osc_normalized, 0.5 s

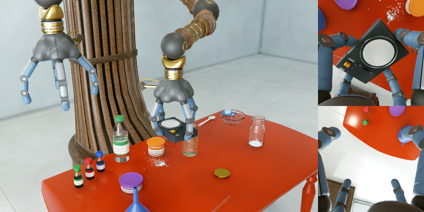R 561 -541 376, 0 0 -100, 95 -32 0, 170, tips 0 -94 179, 95 0 179, 0 95 179, -95 1 179. L 688 -211 209, 0 0 -100, -99 15 0, 136, tips 0 77 179, 54 0 178, 0 -79 178, -55 -1 178. Camera 1439 -895 689, -72 59 -37, 64 77 -2

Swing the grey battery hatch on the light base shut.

[-0.004, 0.000, -0.305, 0.000, 0.000, 0.000, -0.74, 0.000, 0.000, 0.000, 0.000, 0.000, 0.000, 0.000, 0.000, 0.000, 0.000, 0.000, 0.000, -0.001, -0.002, -0.307, 0.000, 0.000, 0.000, -0.23, 0.000, 0.000, 0.000, 0.000, 0.000, 0.000, 0.000, 0.000, 0.000, 0.000, 0.000, 0.000]
